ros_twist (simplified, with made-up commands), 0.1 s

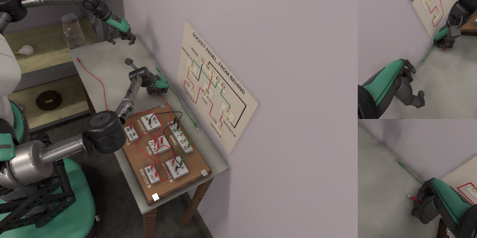R 674 45 3, 0 7 -100, 98 20 1, 5, tips 18 32 106, 18 61 107, 7 44 74, -10 40 66, -21 39 60. L 603 252 140, -1 1 -100, -91 42 1, 37, tips 15 -11 113, 15 -82 113, 6 -44 75, -10 -40 66, -21 -39 59. Base. Camera 312 -644 900, 35 46 -82, 87 -48 10

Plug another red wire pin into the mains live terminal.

right_twist: {linear: {x: 0.007, y: 0.000, z: -0.026}, angular: {x: 0.00, y: 0.00, z: 0.00}}
right_gripper: {position: 0.005}
right_thumb: {thumb_x: 0.000, thumb_y: 0.000, thumb_z: 0.000}
right_index: {index_x: 0.000, index_y: 0.000, index_z: 0.000}
right_middle: {middle_x: 0.000, middle_y: 0.000, middle_z: 0.000}
right_ring: {ring_x: 0.000, ring_y: 0.000, ring_z: 0.000}
right_little: {little_x: 0.000, little_y: 0.000, little_z: 0.000}
left_twist: {linear: {x: 0.000, y: 0.000, z: 0.000}, angular: {x: 0.00, y: 0.00, z: 0.00}}
left_gripper: {position: 0.037}
left_thumb: {thumb_x: 0.000, thumb_y: 0.000, thumb_z: 0.000}
left_index: {index_x: 0.000, index_y: 0.000, index_z: 0.000}
left_middle: {middle_x: 0.000, middle_y: 0.000, middle_z: 0.000}
left_ring: {ring_x: 0.000, ring_y: 0.000, ring_z: 0.000}
left_little: {little_x: 0.000, little_y: 0.000, little_z: 0.000}
cmd_vel: {linear: {x: 0.000, y: 0.000}, angular: {z: 0.00}}
